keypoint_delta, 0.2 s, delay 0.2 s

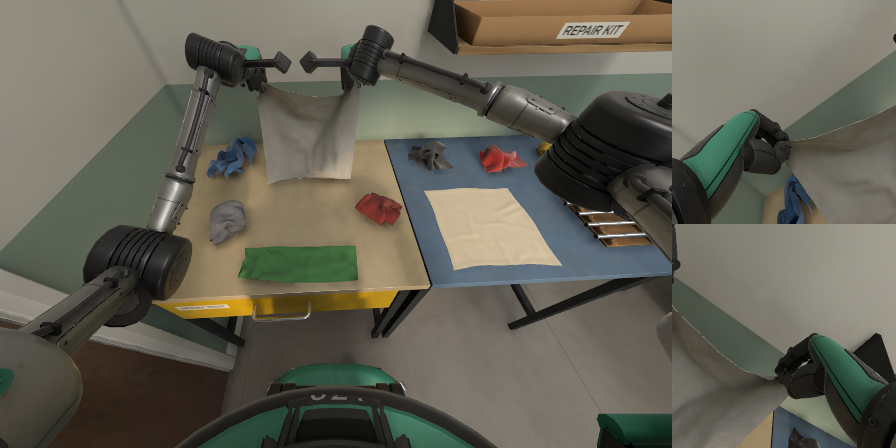R 29 241 621, -3 87 50, -6 -50 86, 0, tips 15 49 120, 22 55 125, 4 55 125, -13 50 122, -28 52 109. L -187 241 613, -3 87 50, 4 50 -87, 0, tips 15 -49 120, 21 -58 125, 4 -53 123, -12 -52 122, -28 -54 109. Base. Head 0 46. Camera 1300, 0 79 61, 100 0 0

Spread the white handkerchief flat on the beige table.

R477500531500501501500500500t504517490i498485493m501492496 L469501531501500500501500500t503481490i499516494m500504498 B500500500
